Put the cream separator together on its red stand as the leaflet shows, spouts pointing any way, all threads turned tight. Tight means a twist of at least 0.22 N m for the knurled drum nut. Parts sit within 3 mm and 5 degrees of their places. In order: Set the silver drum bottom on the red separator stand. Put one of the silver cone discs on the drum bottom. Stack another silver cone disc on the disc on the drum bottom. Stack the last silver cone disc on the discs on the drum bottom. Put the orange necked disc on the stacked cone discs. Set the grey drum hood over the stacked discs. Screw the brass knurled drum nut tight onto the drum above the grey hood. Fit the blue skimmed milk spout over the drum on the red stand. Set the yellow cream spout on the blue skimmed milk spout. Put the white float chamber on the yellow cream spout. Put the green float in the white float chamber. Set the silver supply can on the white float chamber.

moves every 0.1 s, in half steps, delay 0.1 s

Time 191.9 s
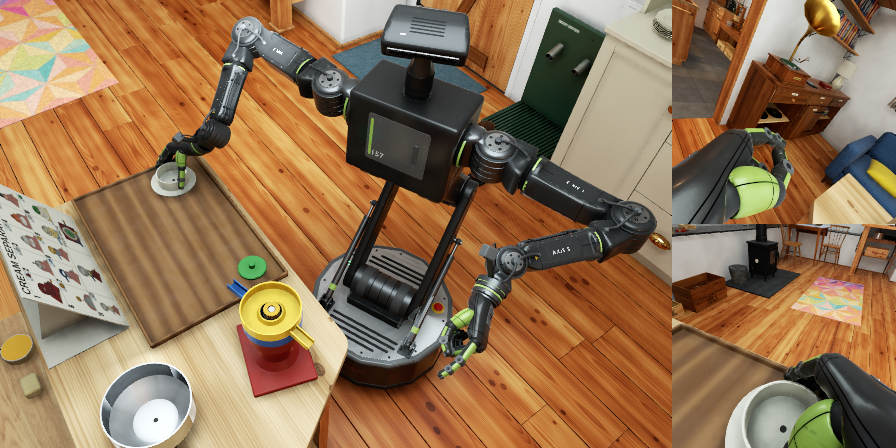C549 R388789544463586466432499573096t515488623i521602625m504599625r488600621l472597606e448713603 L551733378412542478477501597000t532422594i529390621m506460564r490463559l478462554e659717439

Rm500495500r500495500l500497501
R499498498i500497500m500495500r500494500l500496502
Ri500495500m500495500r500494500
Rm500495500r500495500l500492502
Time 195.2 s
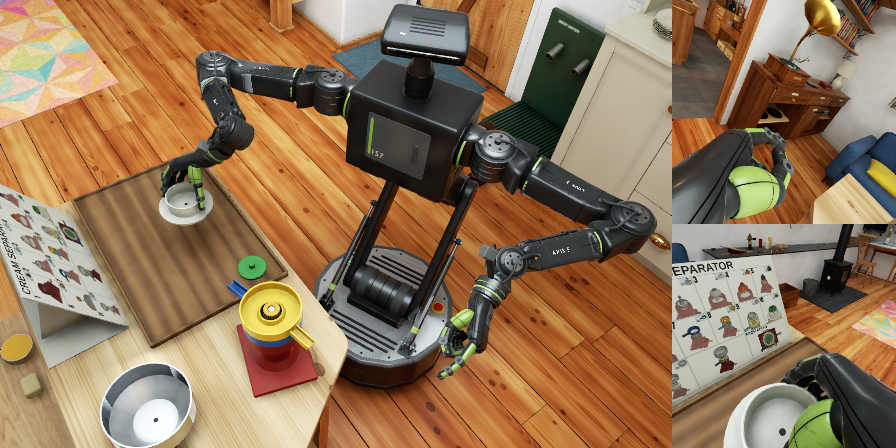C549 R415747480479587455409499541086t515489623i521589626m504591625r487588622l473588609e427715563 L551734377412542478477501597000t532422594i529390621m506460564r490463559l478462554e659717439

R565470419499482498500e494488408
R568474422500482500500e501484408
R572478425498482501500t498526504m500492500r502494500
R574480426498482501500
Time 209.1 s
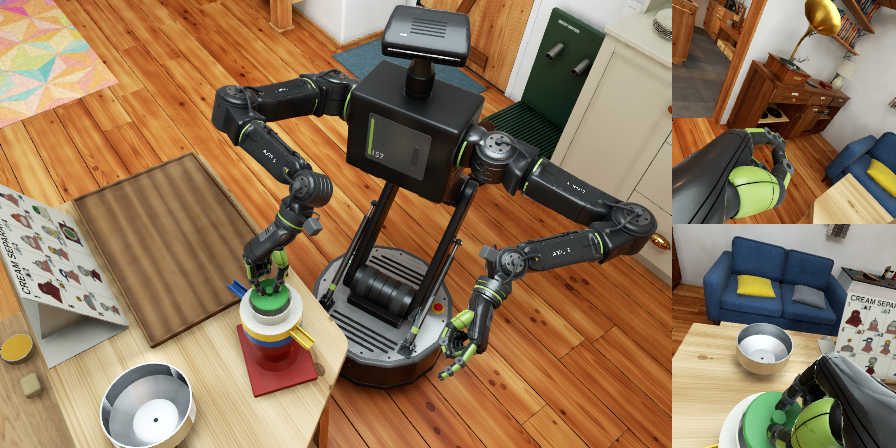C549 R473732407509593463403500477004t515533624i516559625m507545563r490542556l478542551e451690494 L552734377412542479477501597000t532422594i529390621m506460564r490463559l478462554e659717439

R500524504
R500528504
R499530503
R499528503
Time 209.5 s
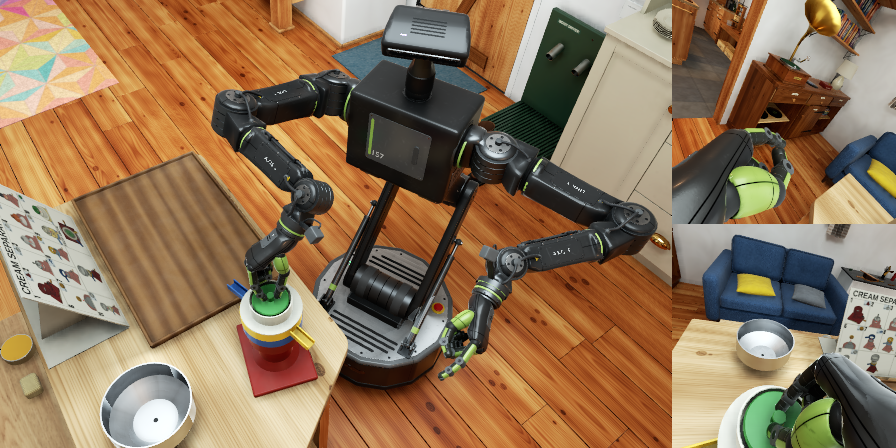C549 R473738407508593464403499477004t515533624i516559625m507545563r490542556l478542551e450692494 L552734377412542479477501597000t532422594i529390621m506460564r490463559l478462554e659717439

R499520503e501504497
R499514503
hold
hold
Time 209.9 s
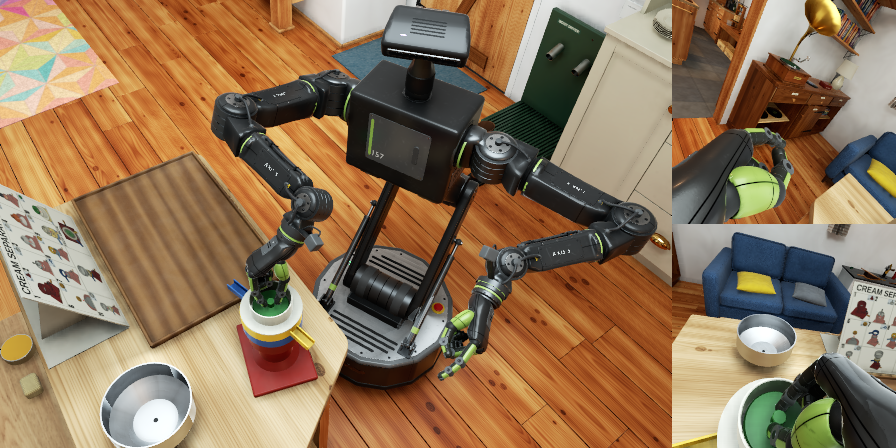C549 R473743407508593464403499477004t515533624i516559625m507545563r490542556l478542551e450694493 L552734377412542479477501597000t532422594i529390621m506460564r490463559l478462554e659717439

hold
Rt501506499i501495499
Rt500501500i500500501
Rt500498500i500502500
Rt500496500i500503499
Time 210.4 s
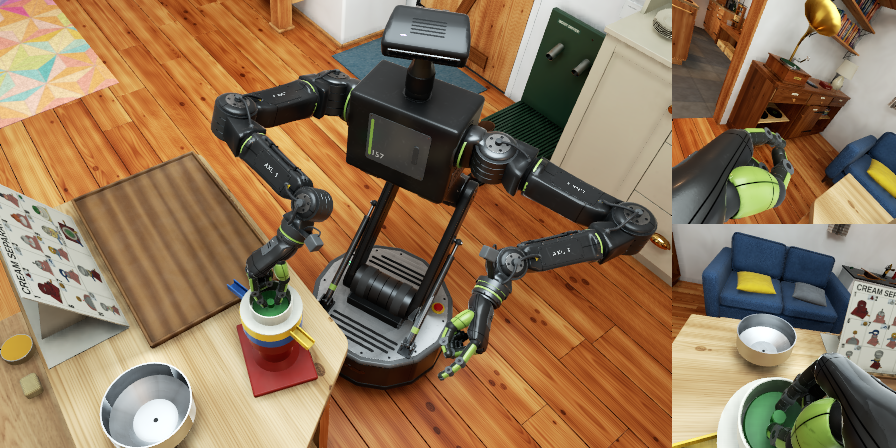C549 R473743407508593464403499477005t516533624i516560626m507545563r490542556l478542551e450694493 L552734377412542479477501597000t532422594i529390621m506460564r490463559l478462554e659717439

Rt500496500i500503499
hold
Ri499503500m500499505r500499504l501498502
Rm500499504l500499503
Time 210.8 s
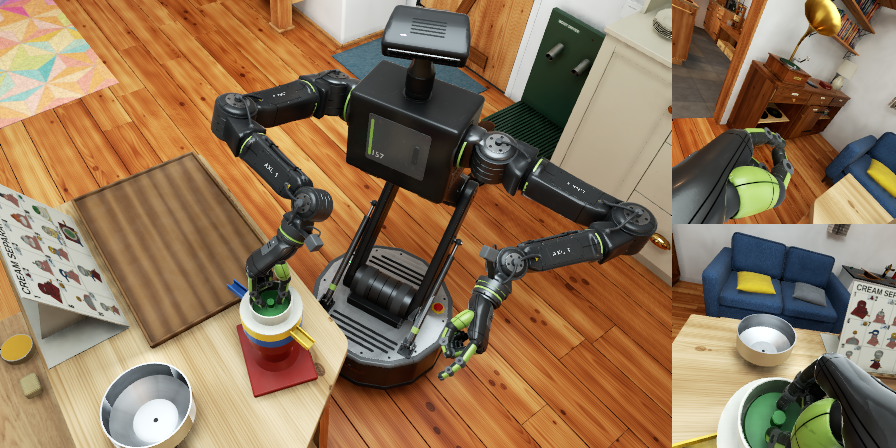C549 R473743407508593464403499477010t515529624i516563625m507545563r490542556l478542551e450694493 L552734377412542479477501597000t532422594i529390621m506460564r490463559l478462554e659717439

R499490503i499502500m500499508r500499507l501498505
R499476503m500500504r500499505l500499503
R500462504m500501504r500499504l501498503
R501454504m500500502r500500502l500499503
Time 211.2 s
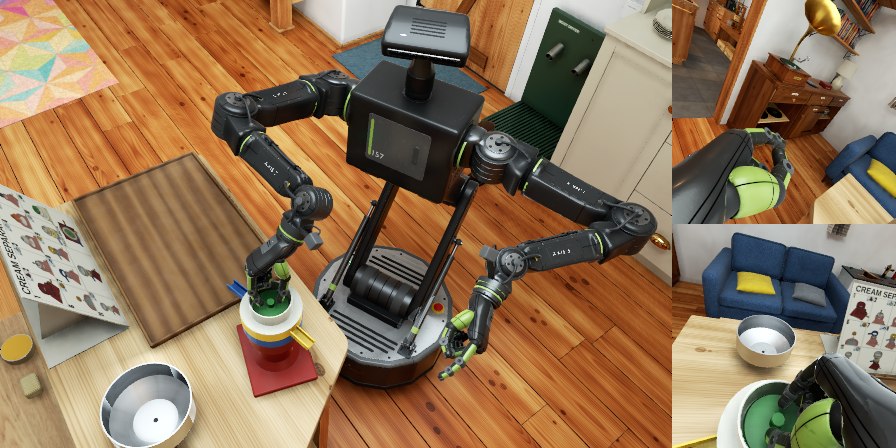C549 R473741407508593464403499477011t515528624i515566625m507543570r490540563l479540556e450693493 L552734377412542479477501597000t532422594i529390621m506460564r490463559l478462554e659717439

R501462502m500500502r500500502
R499480503m499500502
Rm499500502l500500501
hold
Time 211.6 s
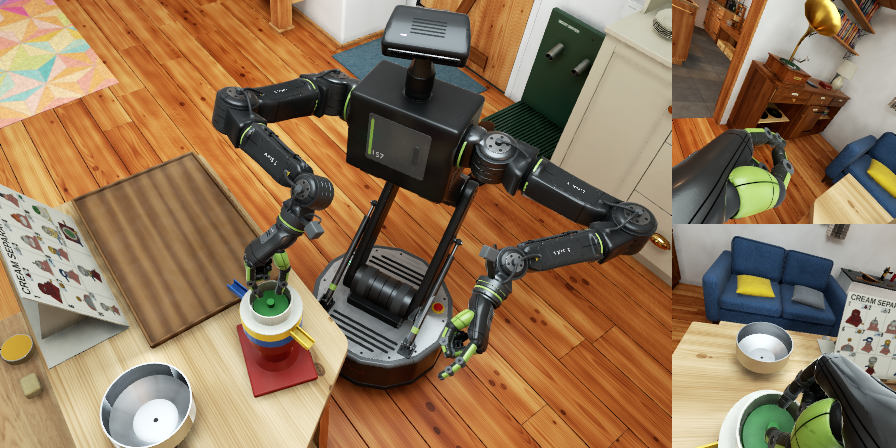C549 R473734407508593464403499477011t515528624i515566625m507544572r490540566l478539558e451690494 L552734377412542479477501597000t532422594i529390621m506460564r490463559l478462554e659717439

Rm500500502
Rm500500501 B500500503
B501499512
B502498525
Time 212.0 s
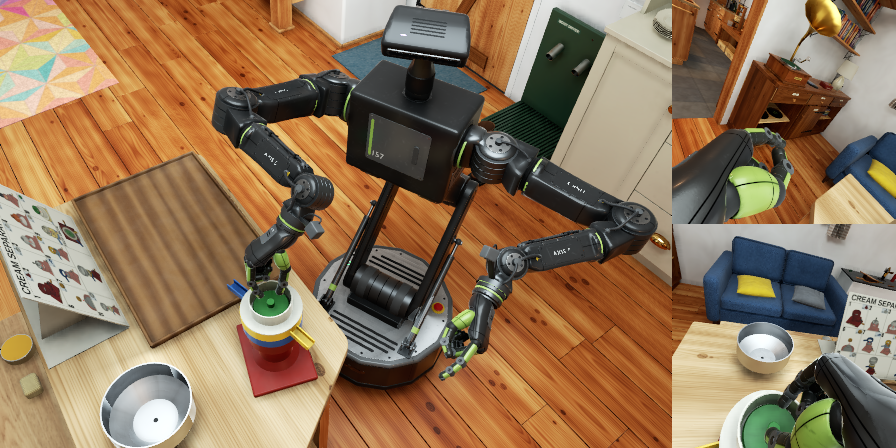C549 R474734405508593464403499476011t515528624i515566625m506543574r490540566l478539559e451690492 L554734377412542477475501597000t532422594i529390621m506460564r490463559l478462554e660717440

B504497537
B505496549
B505495559
B505495566
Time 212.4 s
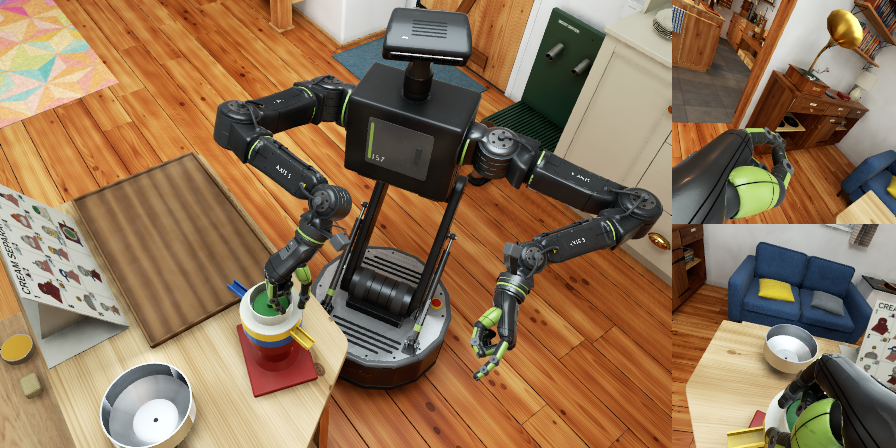C549 R487734396513593465407499464011t515528624i515566625m506543574r490540566l478539559e453691482 L569734377415542467464501593000t532422594i529390621m506460564r490463559l478462554e666717450

B506495571
B507494575
B507494576
B507494574
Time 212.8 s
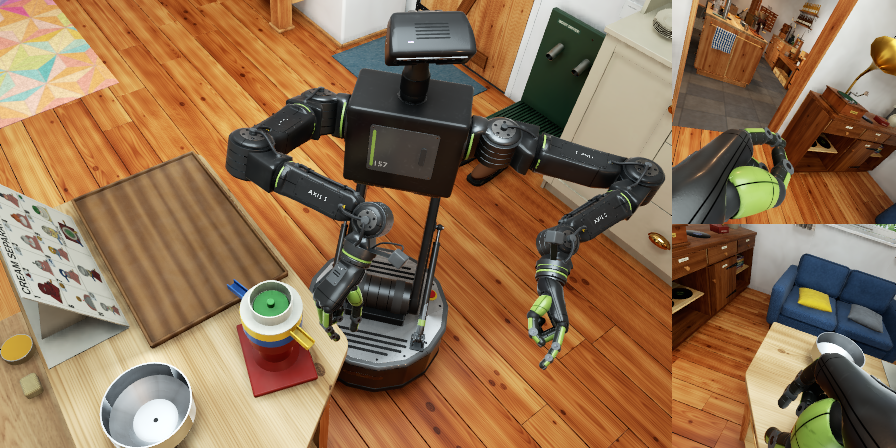C549 R514734383520593469417499445011t515528624i515566625m506543574r490540566l478539559e462690460 L598734382425542450445501583000t532422594i529390621m506460564r490463559l478462554e677717474

B506494570
B506495564
B505496556
B504497546
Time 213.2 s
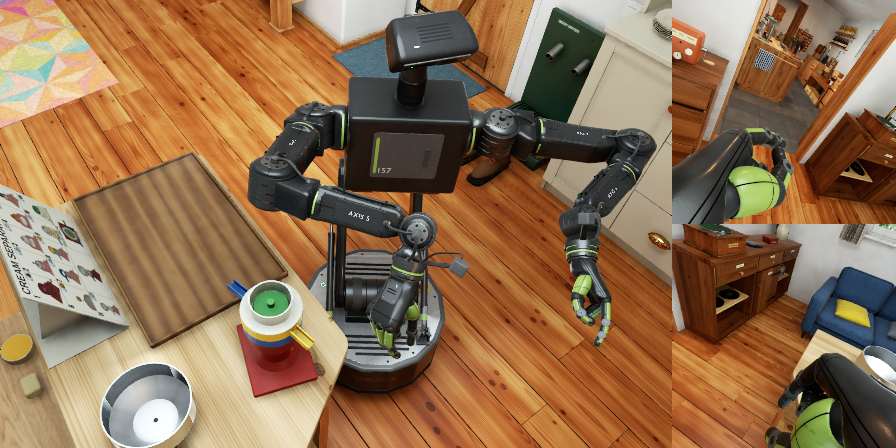C549 R541734376526593474430499429011t515528624i515566625m506543574r490540566l478539559e475690440 L623734393436542435429501570000t532422594i529390621m506460564r490463559l478462554e682717499

B503497534
B502498522
hold
hold
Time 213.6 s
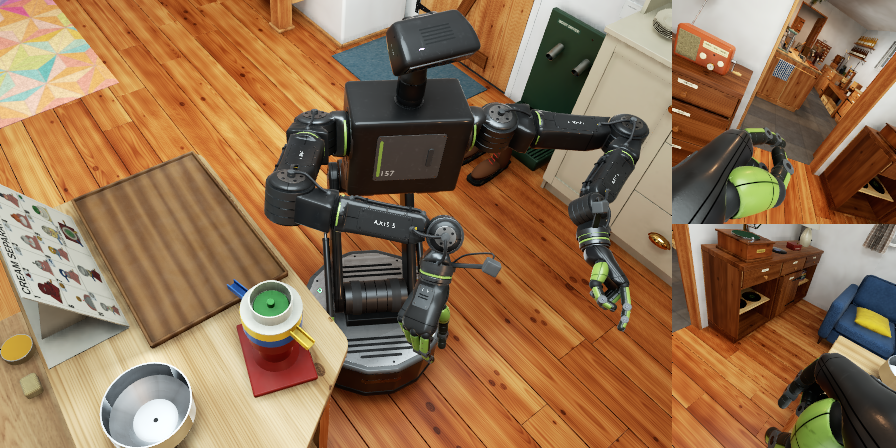C549 R553734375528593476436499423011t515528624i515566625m506543574r490540566l478539559e483690431 L634734399443542430423501563000t532422594i529390621m506460564r490463559l478462554e682717512

R499498503
hold
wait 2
Rt500498500i500502501m500500501
Rt499490501i500512502m500501511r500499505l501500502
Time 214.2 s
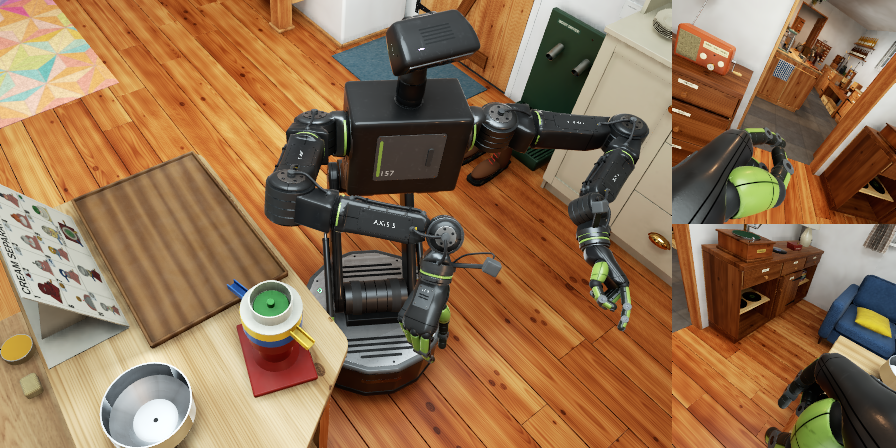C549 R553734375528593476436499423011t515528624i515566625m506543574r490540566l478539559e483691431 L634734399443542430423501563000t532422594i529390621m506460564r490463559l478462554e682717513

Rt499476502i500524502m499510532r499502527l502496512
Rt500467500i502532499m498538547r497527550l499510539
Rt501470497i504527497m497559538r496560549l494543547
Rt501481496i504516496m499552518r498559529l491564530
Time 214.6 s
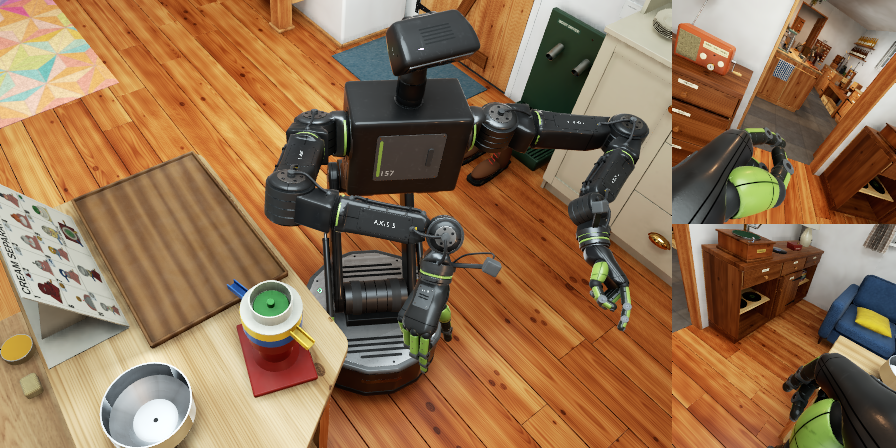C549 R553734375528593476436499423064t515501626i516595627m505564616r488551606l480539587e483691431 L634734399443542430423501563000t532422594i529390621m506460564r490463559l478462554e682717513

Rr500535507l494552507
Ri503503499m501510499r501516498l499526494
Rt500499500r500509498l500510495
R487498501500502500500t500515502i501493500m500489500r500495498l501492503
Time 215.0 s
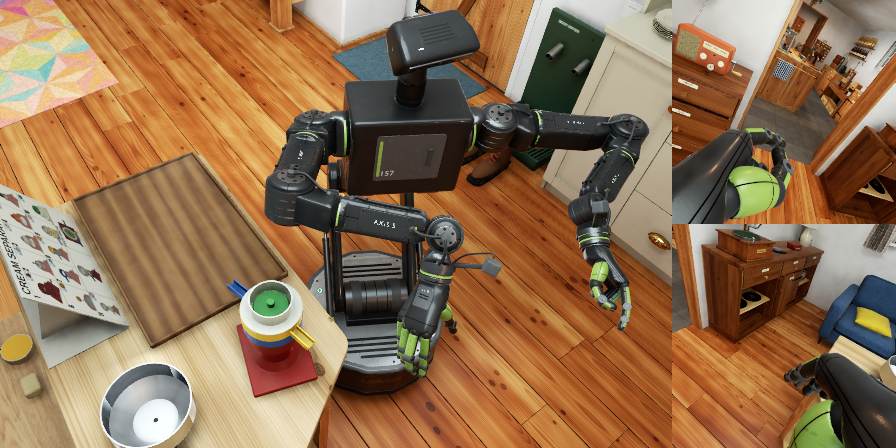C549 R553734375528593476436499423096t515488623i520602625m504605625r487602623l473598605e483691431 L634734399443542430423501563000t532422594i529390621m506460564r490463559l478462554e682717513

R463496499497506499500t500518502i500490500m500487500r500490499l500488504
R435496499497510499500i500490500m500487500r500489500l500488503
R411498498497514497500t500510499i500490499m500488500r500488500l499489500
R397500495495518498500t500511500i500489500m500488501r500487500e429500521
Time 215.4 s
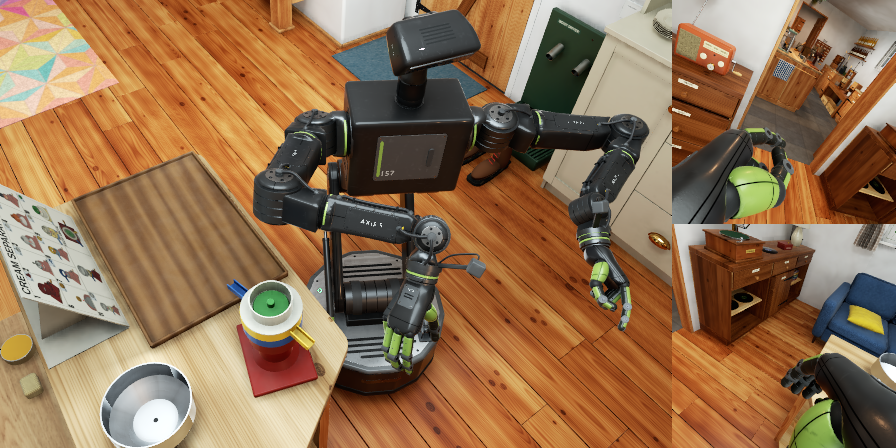C549 R544733374527592473432499427072t515505625i521592626m504592625r487593622l474583611e477691432 L634734399443542430423501563000t532422594i529390621m506460564r490463559l478462554e682717513

R391500495495520498500t500513500i500488500m500488500r500488500
R391500495495520498500t500512500i500488500m500488500r500488500
R391504495497520497500t500505500i500492500m500493500r500493500
R391506495497522497500t500502500i500498500m500498500r500494500l500497500e435512532
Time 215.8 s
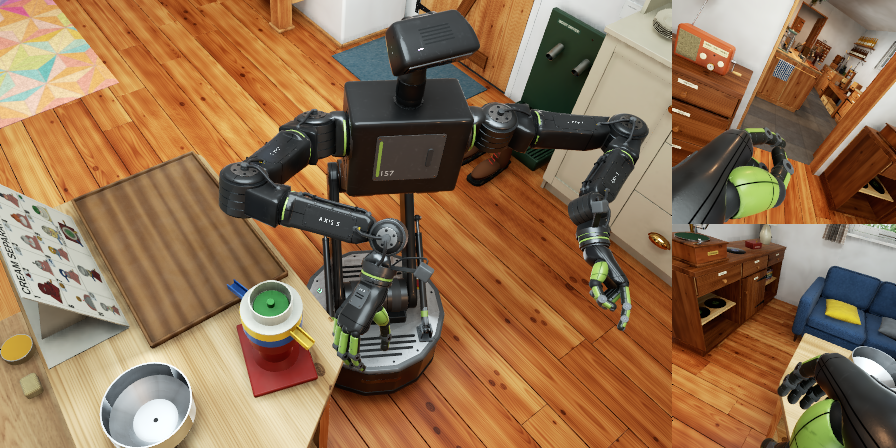C549 R520734372525591466422498437043t515519624i521577625m504577625r487577622l472579609e461692437 L633734399443542430423501564000t532422594i529390621m506460564r490463559l478462554e682717513

R389506496495522498500i500498500m500498500e438512535
R391508495496520500500m500499500r500497500l500496500e440514538
R391510495496518500500t500505499i500496499m500497499e444518539
R390510493495518498500t500501500i500499500m500499500e447520540
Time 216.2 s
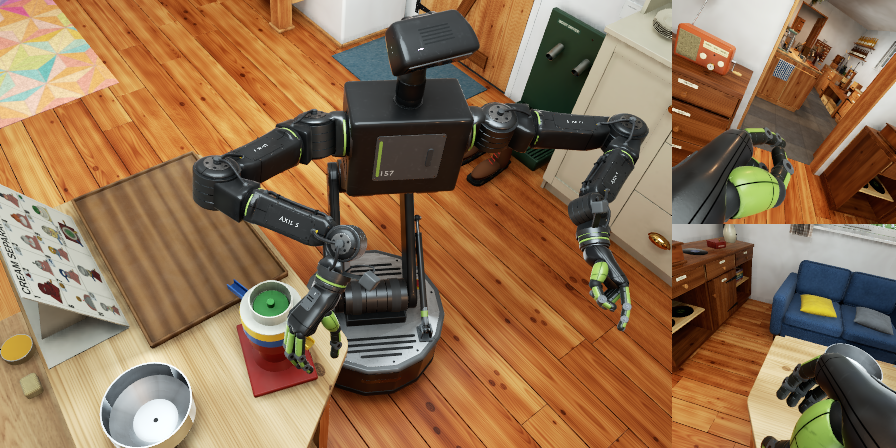C549 R496736371520589459413497450040t515519625i521574625m504574625r487573622l472575609e447696445 L633734399443542430423501564000t532422594i529390621m506460564r490463559l478462554e682717513

R390514493495520498500t500505499i500498500m500498500e449520541
R393518494497520497500t499500500i500501500m500501500e457522538
R393518494497518497500t500505500i500498500m500499500e459522539
R393518494496516500500t500500501i500499500e463524538
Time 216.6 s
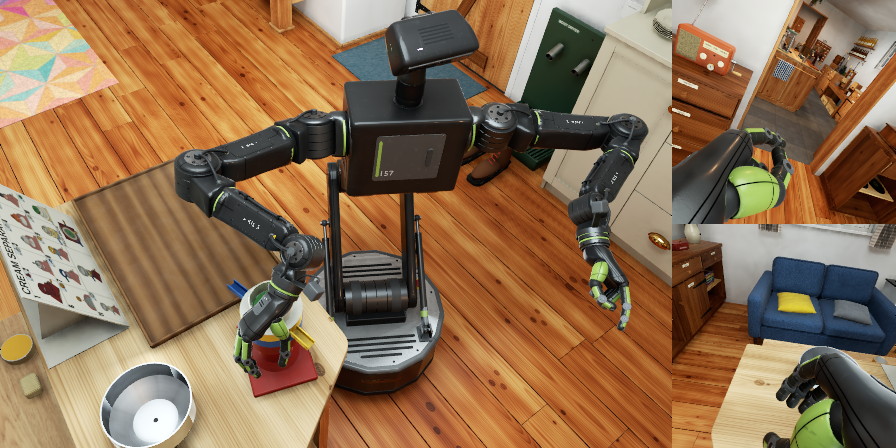C549 R472740369516587454407498463035t515523624i521573625m504573625r487572622l472574609e436700454 L633734399443542430423501563000t532422594i529390621m506460564r490463559l478462554e682717513

R393520496496516500500t500504499i500497500m500498500e469518536
R393522494495516498500t500498500i500499500
R395522494495516498500
R395522495496518500500i500501500
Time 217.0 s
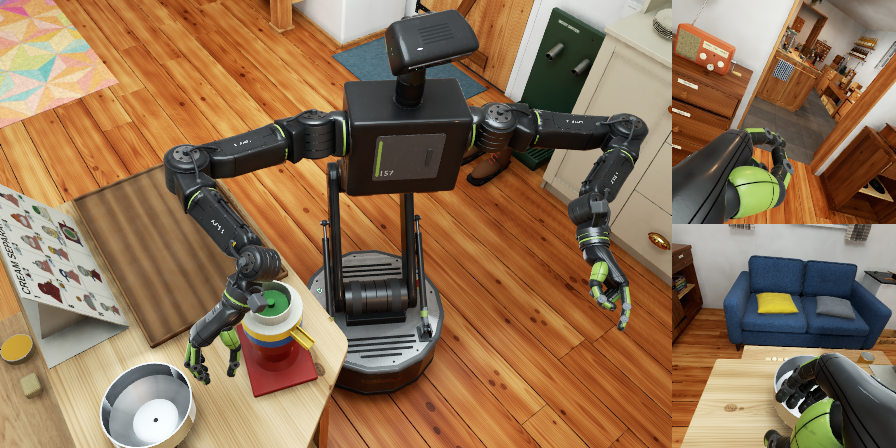C549 R449745367512586450403498474031t515525624i521570625m504571625r487572622l472574609e428705462 L633734399443542430423501563000t532422594i529390621m506460564r490463559l478462554e682717513

R395524495496518500500
R396526493495516498500t500499500
R397528495495516498500e491510514
R397528495495516498500e495506508
